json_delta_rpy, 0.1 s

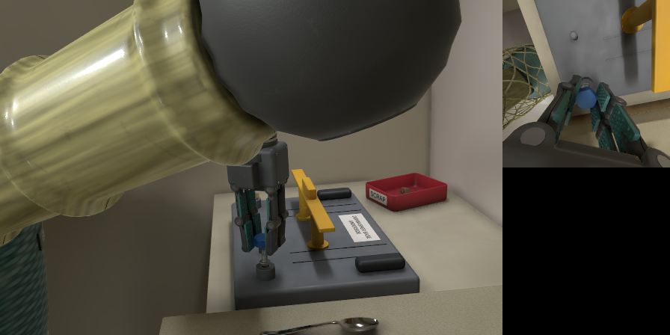R 527 -112 69, 0 0 -100, 71 -71 0, 27. Base. Camera 306 -788 380, 29 92 -27, 95 -32 -8

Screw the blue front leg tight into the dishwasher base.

{"arm": {"position": {"x": 0.0, "y": 0.0, "z": 0.5}, "rotation": {"roll": 0.0, "pitch": 0.0, "yaw": -8.4}, "grip": 0.00}}
